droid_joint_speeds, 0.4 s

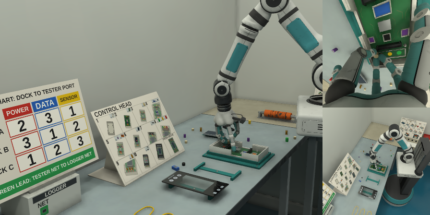R joints 1 30 126 -15 31 8, 447 -42 52, -11 -13 -99, 99 6 -12, 10, tips 0 -12 147, 105 -34 135, 7 11 147, -8 12 147, -106 -35 135. Torso joints 700. Base. Camera 180 1541 616, 33 -91 -25, -94 -34 -3

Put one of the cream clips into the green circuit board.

[0.01, 0.00, 0.01, -0.01, -0.01, 0.00, 1.00, 0.000, 0.000, 0.000, 0.000, 0.000, 0.000, 0.000, 0.000, 0.000, 0.000, 0.000, 0.000, 0.000, 0.000, 0.000, 0.000, 0.000, 0.000, 0.000]
